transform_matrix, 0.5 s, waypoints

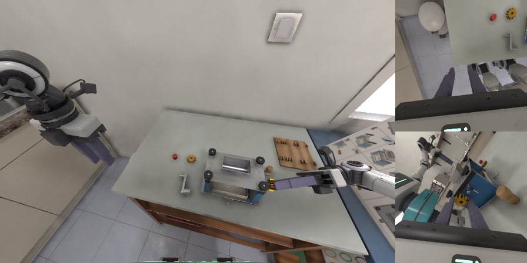R 326 -255 88, -10 98 -14, 41 -9 -91, 39. L 369 290 177, 0 0 -100, -19 -98 0, 37. Base. Head 0 46. Camera 151 0 526, 70 0 -72, 0 -100 0
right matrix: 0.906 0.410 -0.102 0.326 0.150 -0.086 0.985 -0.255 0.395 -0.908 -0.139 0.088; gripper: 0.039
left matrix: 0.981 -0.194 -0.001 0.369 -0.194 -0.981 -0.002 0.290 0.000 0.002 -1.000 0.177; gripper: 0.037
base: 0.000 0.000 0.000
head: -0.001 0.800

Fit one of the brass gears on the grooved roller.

right matrix: 0.884 0.459 -0.093 0.327 0.156 -0.100 0.983 -0.250 0.442 -0.883 -0.160 0.088; gripper: 0.000
left matrix: 0.981 -0.193 0.000 0.369 -0.193 -0.981 -0.002 0.290 0.000 0.002 -1.000 0.177
head: -0.003 0.800
